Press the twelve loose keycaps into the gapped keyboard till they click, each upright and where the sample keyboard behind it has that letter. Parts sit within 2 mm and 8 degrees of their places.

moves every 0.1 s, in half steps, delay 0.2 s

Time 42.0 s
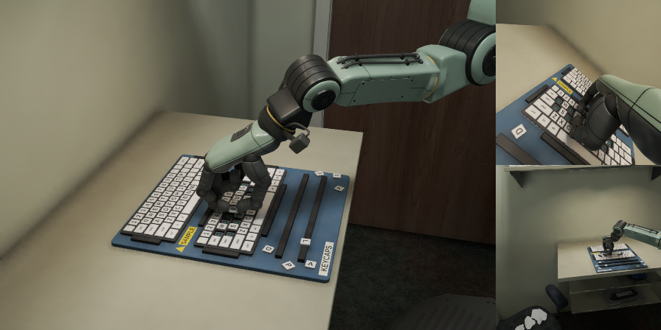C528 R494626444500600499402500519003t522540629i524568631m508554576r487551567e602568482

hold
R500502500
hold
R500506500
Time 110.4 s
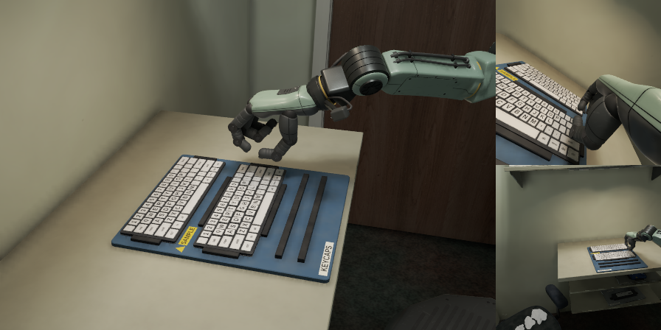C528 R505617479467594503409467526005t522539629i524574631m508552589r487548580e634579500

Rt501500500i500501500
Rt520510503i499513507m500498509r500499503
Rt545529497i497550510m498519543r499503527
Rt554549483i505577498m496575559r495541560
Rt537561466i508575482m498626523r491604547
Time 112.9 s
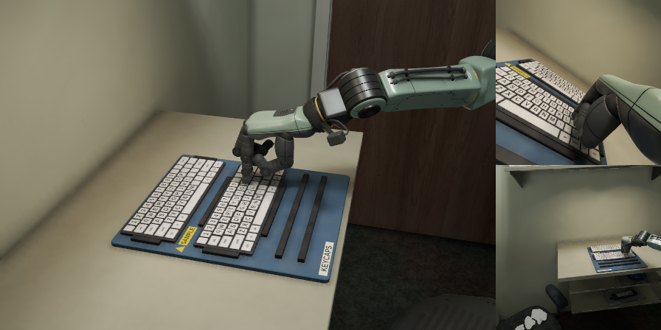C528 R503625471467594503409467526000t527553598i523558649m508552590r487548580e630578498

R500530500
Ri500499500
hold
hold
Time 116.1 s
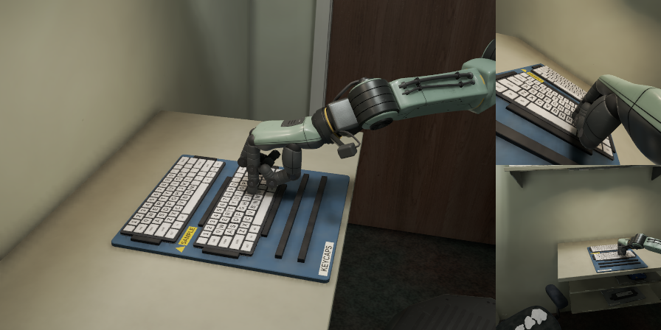C528 R505625462466594503410466526000t527553597i523558649m508552590r487548580e630578496

R467500458i500501500
R479508475
R491518491
R499524498
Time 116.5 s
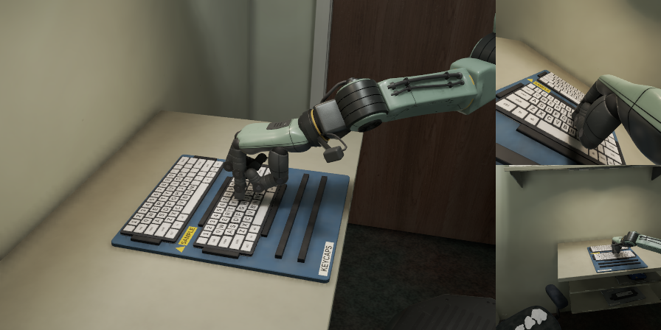C528 R499624454467594503409467526000t527552597i523556648m508552590r487548580e622576491

R503526501
R503534501i499503501
R501536502i500501501
R501534502i500502501
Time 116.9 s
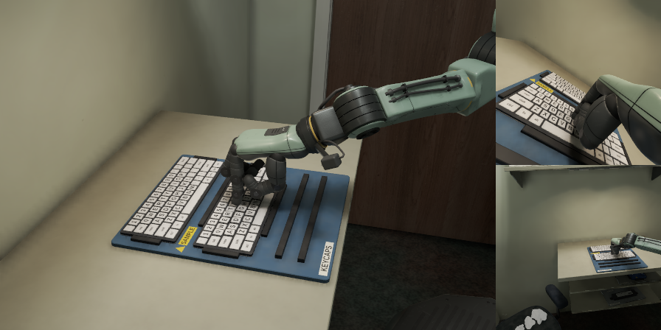C528 R498625453465594502410466526000t527552597i523556648m508552590r487548580e620576490

R501512502
R504490501
R523486492
R547490482
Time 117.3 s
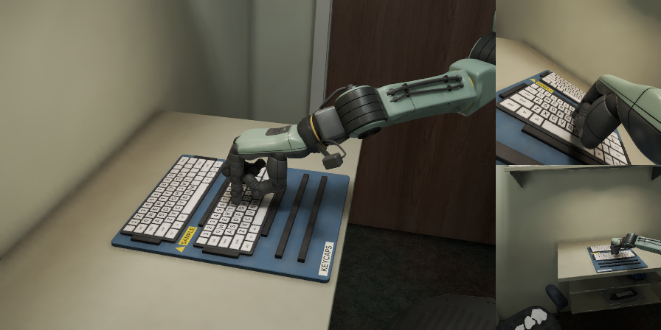C528 R498625453466594503410466526000t527552597i523559649m508552590r487548580e621576490

R546500485i500499500
R527508491
R509520495
R501528497
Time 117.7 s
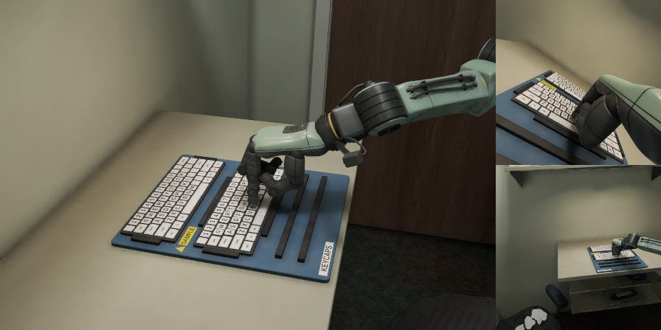C528 R507623450466594503409467526000t527553597i523557649m508552590r487548580e626577492

R500528500
R503536501
R500540500
R498536501
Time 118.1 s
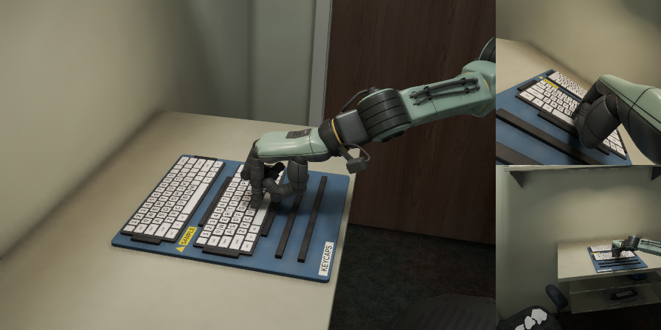C528 R507625450465594502410465526000t527552597i523557649m508552590r487548580e626577492

R498512501i500501500
R496490501
R482484497
R471490495
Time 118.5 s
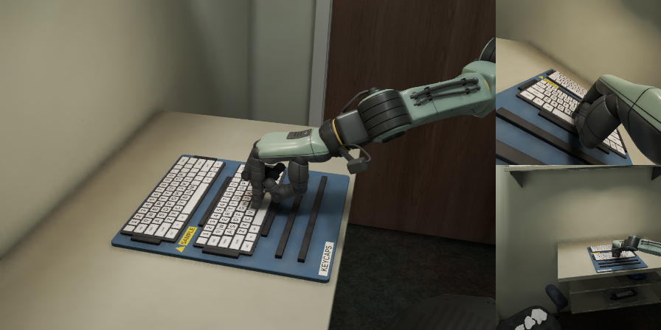C528 R507625450466594503410466526000t527552597i523557649m508552590r487548580e627577492

R476502497
R487508498
R493516498
R497524499
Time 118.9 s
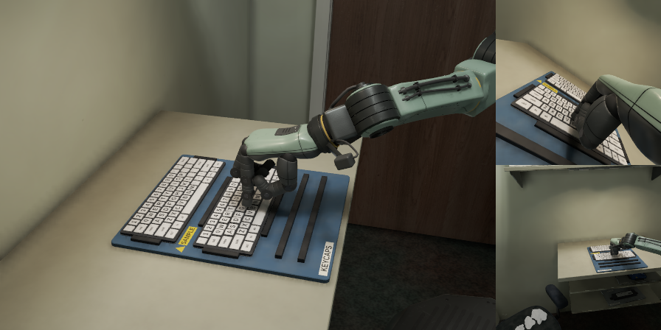C528 R502624449467594503409467526000t527552597i524556648m508552590r487548580e622576490

R502528499
R504536501
R501538502i500501501
R501534502i499501501
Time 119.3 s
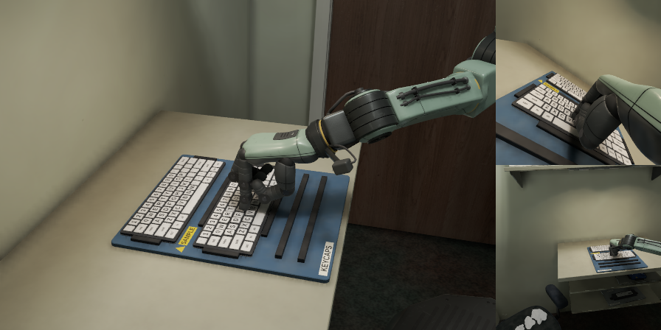C528 R501625449465594502410466526000t527552597i523557649m508552590r487548580e622576490

R501512502i499503501
R501490502i499502500
R499486503
R501490502i499500500
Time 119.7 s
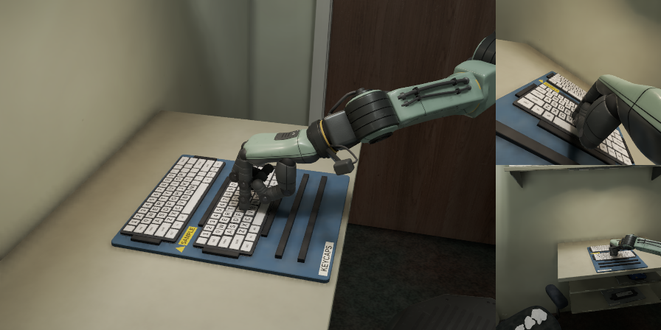C528 R502625449466594502409466526000t527552597i523558649m508552590r487548580e622576490

Ri500502501
Ri500501500
hold
hold
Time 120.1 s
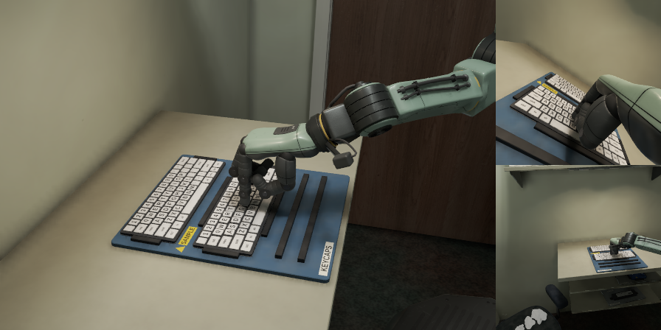C528 R502623449466594503409467526000t527552597i523558649m508552590r487548580e622576490

R499502498
R499502498
hold
hold
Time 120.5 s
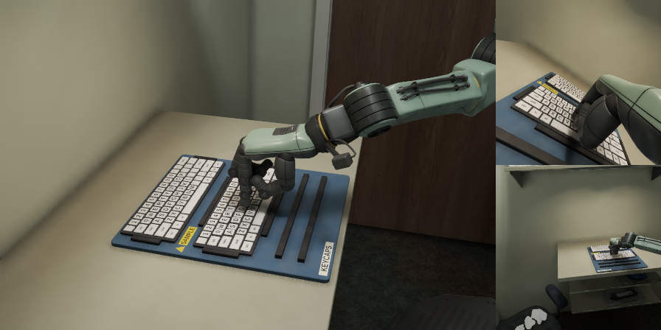C528 R501623449466594503409467526000t527552597i524556648m508552590r487548580e622576490

R511502490
R521502482
R520506483
R511510490
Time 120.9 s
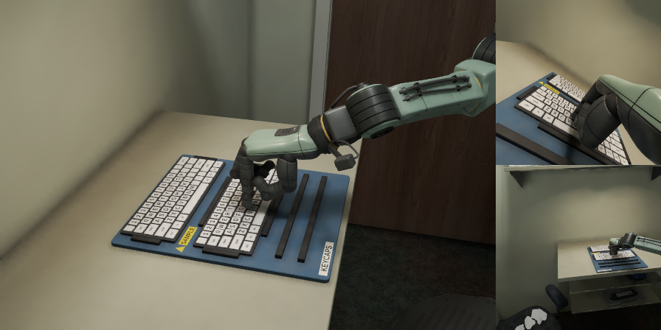C528 R503623447466594503409467526000t527552597i524556648m508552590r487548580e622576490

R505518496
R500524500
R500528500
R500536500
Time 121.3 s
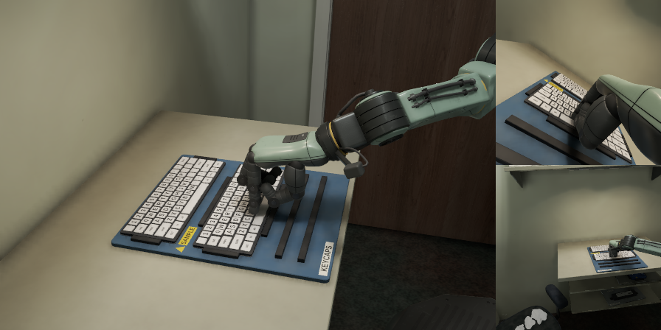C528 R505625445466594503409467526000t527552597i524556648m508552590r487548580e623576489

R500538500i500501501
R498534501
R498512501i499503501
R494490500
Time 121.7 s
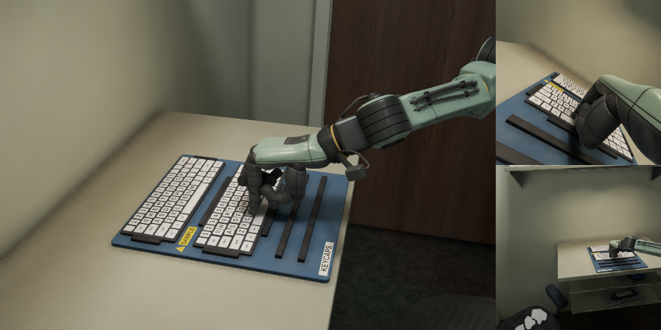C528 R505625445464593502410465526000t527552597i523557649m508552590r487548580e623576489

R466486499i499500500
R444490498i500499500
R455502498
R473508496
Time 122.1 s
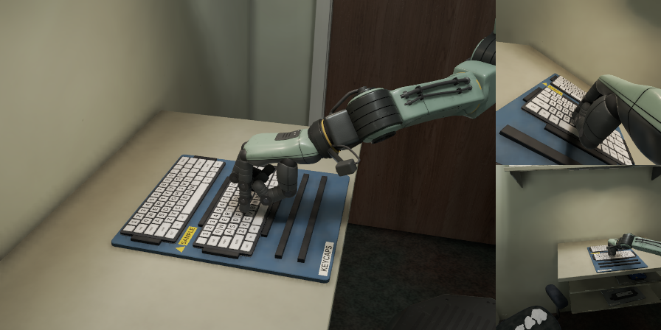C528 R500623445466594503409467526000t527553597i523559649m508552590r487548580e621576488

R489518497
R498524501
R501528502i500499500
R503536501
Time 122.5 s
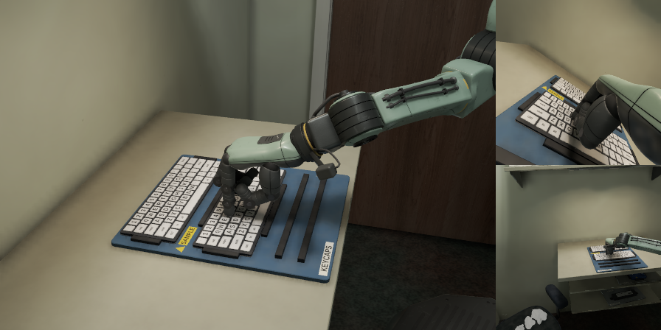C528 R495625444466594503409467526000t527553597i523558649m508552590r487548580e615573485

R501538502
R501534502
R501512502
R502490499i500501500
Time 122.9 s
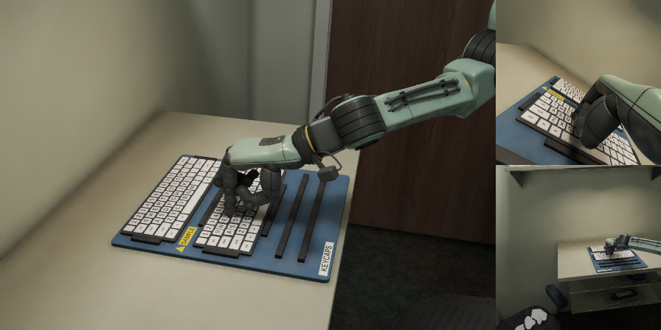C528 R495625444464593502410465526000t527552597i523557649m508552590r487548580e615573485

R511486488
R521490476
R520500478
R512508485
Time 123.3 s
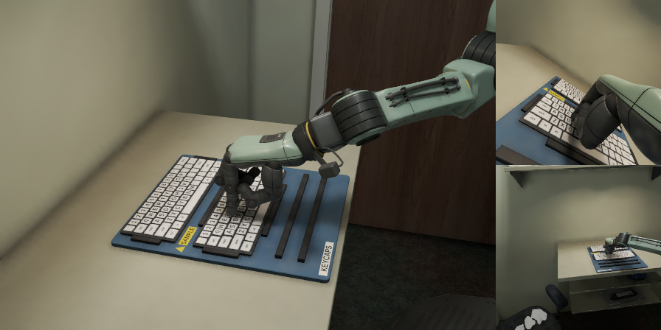C528 R497624442466594503409467526000t527552597i523556648m508552590r487548580e616574485

R503518495
R499526498
R500528500
R503534501
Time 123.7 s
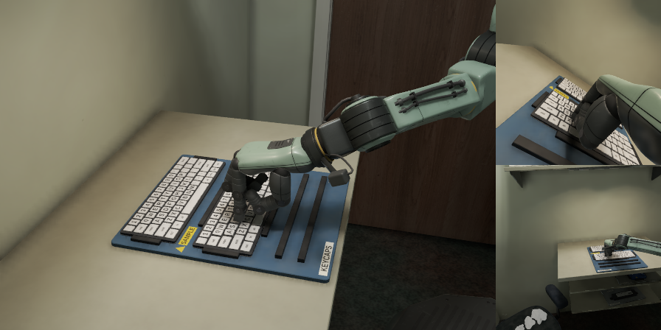C528 R499625440466594503409467526000t527552597i524556648m508552590r487548580e617574484

R501536502i499503501
R499534503
R499512503i499503501
R496490501
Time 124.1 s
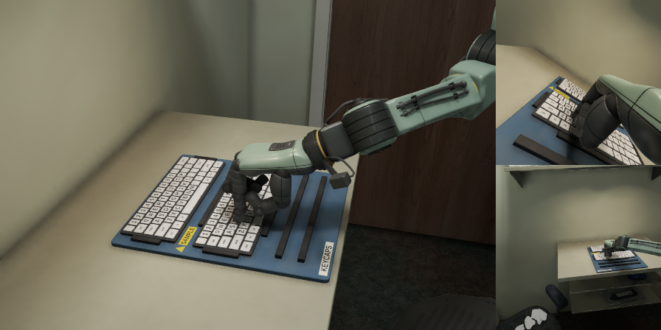C528 R499625439465593502410465526000t527552597i523557649m508552590r487548580e616573484

R484486501
R473488501i500501500
R480500503
R488510502
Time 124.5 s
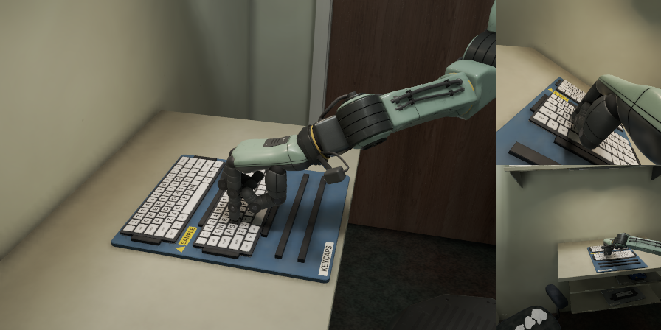C528 R496623440466594503409467526000t527552597i523557649m508552590r487548580e614573483

R494518500
R497524499
R500526500
R503536501
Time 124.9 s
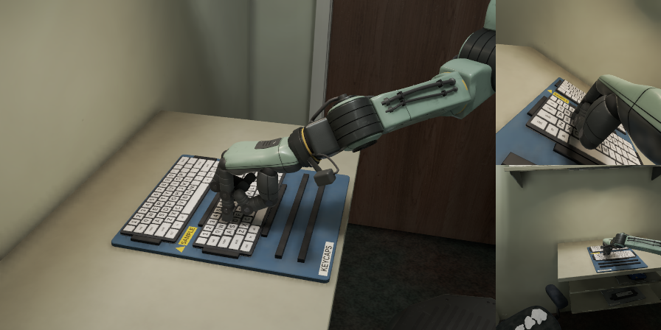C528 R494625440466594503409467526000t527552597i523556648m508552590r487548580e613572483

R503538501i499503501
R500534500
R500512500i499503501
R501490497
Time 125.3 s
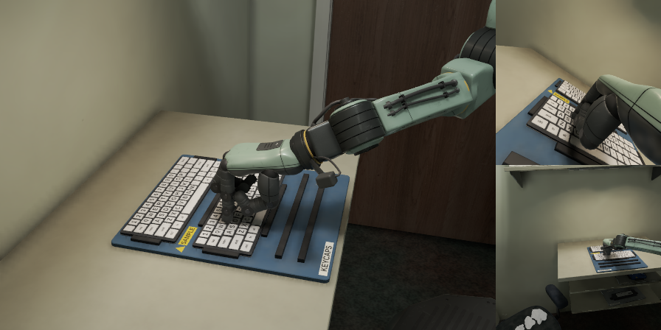C528 R494625440465593502410465526000t527552597i523557649m508552590r487548580e612572482

R504486475
R513490451i500501500
R515500457i500499500
R508508474
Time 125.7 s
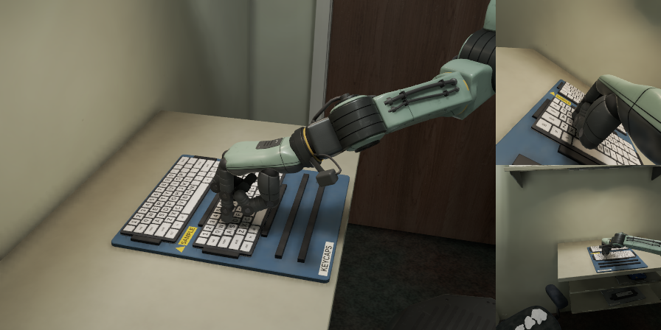C528 R495623434466594503409467526000t527552597i523558649m508552590r487548580e612572480

R501518489i500501500
R499526496
R500528500i500499500
R503536503i500499500
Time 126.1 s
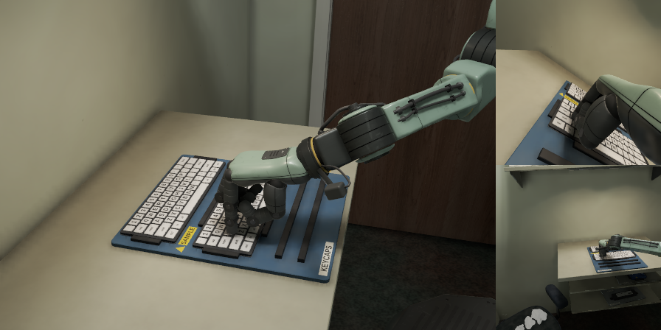C528 R496625431466594503409466526000t527553597i523557648m508552590r487548580e611571478

R503540503i500499500
R501534504i500499500
R499512504i500499500
R497490503
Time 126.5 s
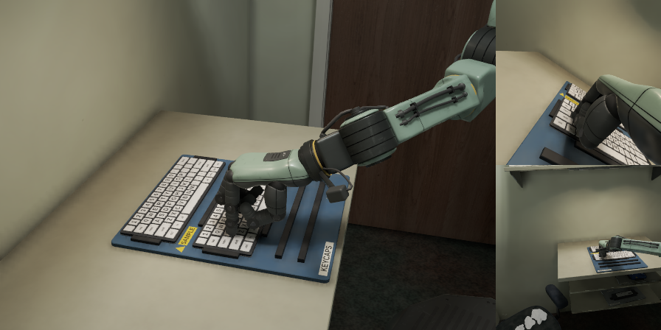C528 R496625430464593502410465526000t527553597i523558649m508552590r487548580e611570478

R484486503i500499500
R475490502
R480500503
R487508500i500501500
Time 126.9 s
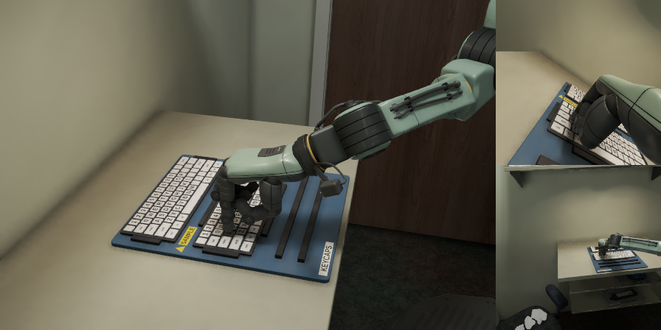C528 R493623431467594503409467526000t527552597i523557649m508552590r487548580e609570477

R494520500
R498524501
R501526502
R503534501
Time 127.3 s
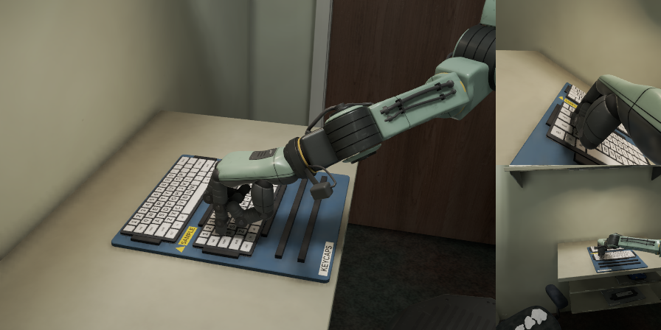C528 R491625431466594503409467526000t527552597i523556648m508552590r487548580e608569476

R501536502i499503501
R499534503i500502501
R499512503
R501490502i500503501
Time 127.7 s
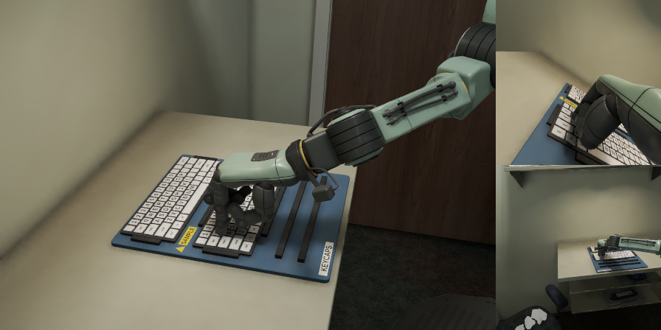C528 R492625431465593502410465526000t527552597i523557649m508552590r487548580e607568476

R498486501
Ri499501500
R503496501i499500500
hold
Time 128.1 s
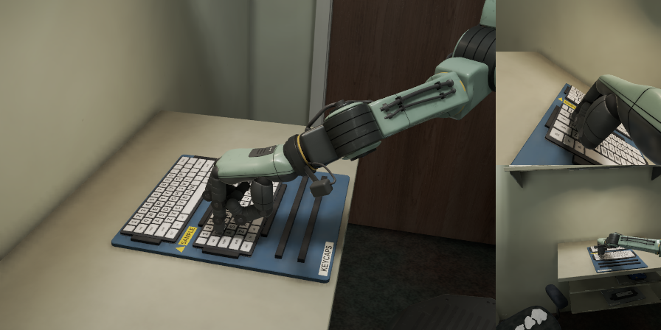C528 R491623431467594503409467526000t527552597i523558649m508552590r487548580e608569477

R501500502
R511484509
R527466518i500499500
R551458532
